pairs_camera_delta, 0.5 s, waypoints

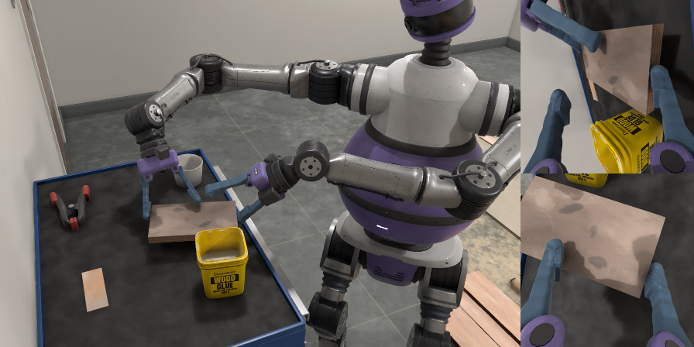R -197 75 1071, 30 95 -4, -95 30 -10, 100. L -72 66 1026, -84 44 33, 54 53 65, 100. Camera 729, 0 -83 -56

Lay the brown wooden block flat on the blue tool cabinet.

R: position x=+5 y=+36 z=+23 rotation rx=+0.1 ry=-0.4 rz=-0.8 | L: position x=-4 y=+34 z=+23 rotation rx=+0.0 ry=-0.9 rz=+0.9
